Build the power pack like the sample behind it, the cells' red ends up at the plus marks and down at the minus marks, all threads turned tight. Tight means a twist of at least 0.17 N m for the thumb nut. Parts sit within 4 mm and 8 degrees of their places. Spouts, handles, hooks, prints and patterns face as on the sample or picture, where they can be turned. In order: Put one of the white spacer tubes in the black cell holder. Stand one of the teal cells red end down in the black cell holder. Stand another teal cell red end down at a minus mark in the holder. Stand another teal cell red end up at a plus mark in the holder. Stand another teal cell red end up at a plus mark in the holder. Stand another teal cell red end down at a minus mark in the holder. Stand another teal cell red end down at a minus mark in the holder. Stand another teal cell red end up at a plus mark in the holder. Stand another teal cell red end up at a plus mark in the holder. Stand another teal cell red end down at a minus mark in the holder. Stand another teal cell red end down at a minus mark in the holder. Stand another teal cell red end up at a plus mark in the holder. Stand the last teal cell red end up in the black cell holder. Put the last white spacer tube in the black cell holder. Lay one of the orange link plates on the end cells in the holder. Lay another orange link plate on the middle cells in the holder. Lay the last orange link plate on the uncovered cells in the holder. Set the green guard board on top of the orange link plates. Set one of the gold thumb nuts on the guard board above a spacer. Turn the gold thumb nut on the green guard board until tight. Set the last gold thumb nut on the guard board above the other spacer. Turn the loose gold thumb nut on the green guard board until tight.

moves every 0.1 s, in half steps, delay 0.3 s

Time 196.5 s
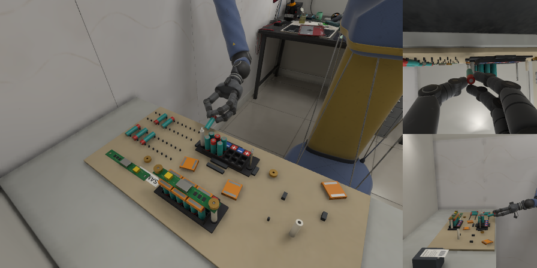C543 R506614403452526416585493449003t500485676i515517678m485503675e516514544

R508458474535490504500
R511464475535490504500
R511468477535488504500
R510470476532486504500
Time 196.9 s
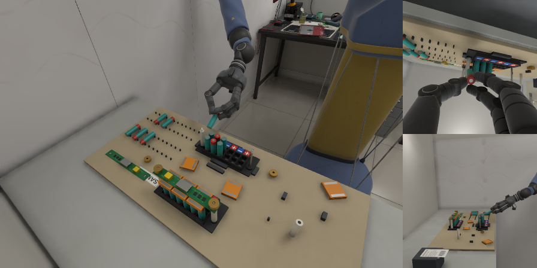C543 R508605397455545423589511455003t500485676i515517678m485503675e520504553

R508474474533484501500
R512480472536482501500
R512484472537482500500
R513486471536480499500
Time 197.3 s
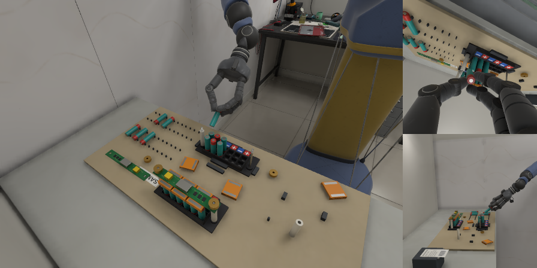C543 R509599392459561432591524467003t500485676i515517678m485503675e520503552

R512486469536480499500
R512488469534480500500i500489496
R512490469533478498500
R515492469534476495500
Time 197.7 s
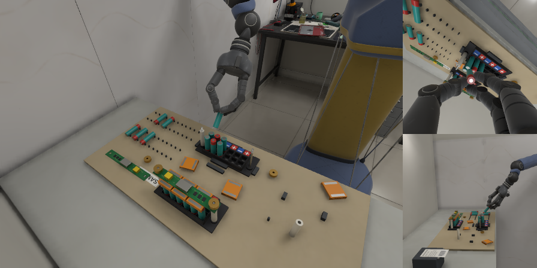C543 R511596386468576444594530487003t500485676i515517678m485503675e513508538

R515492469532476494500
R514494468532476494500
R514498468531474492500e482496397
R514500468529474492500e486478409
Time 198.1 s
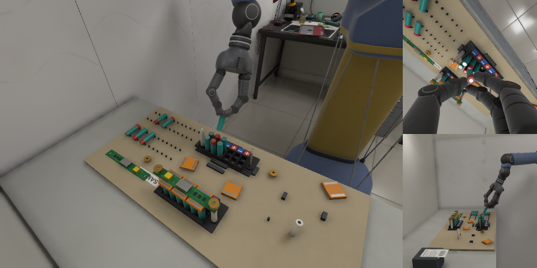C543 R512594380477588459595529510003t500485676i515517678m485503675e507512519

R512498469526474491500e490468411
R512498472525476490500
R510500473525478490500e496452416
R511502475523478491500e500432416
